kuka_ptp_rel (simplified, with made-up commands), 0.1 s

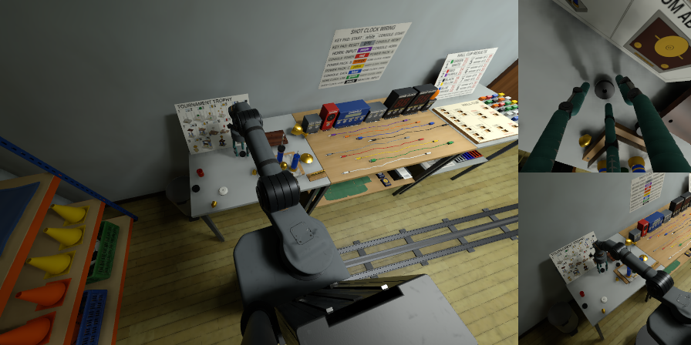R joints -11 9 80 45 -18 65 91, 715 41 786, 0 0 -100, 95 -30 0, 61. Torso joints 792. Base. Head -17 56. Camera 8 148 1614, 53 -16 -83, -29 -96 0

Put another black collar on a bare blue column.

PTP_REL {A1 -0.03, A2 0.02, A3 0.28, A4 -0.06, A5 0.08, A6 -0.27, A7 0.09}
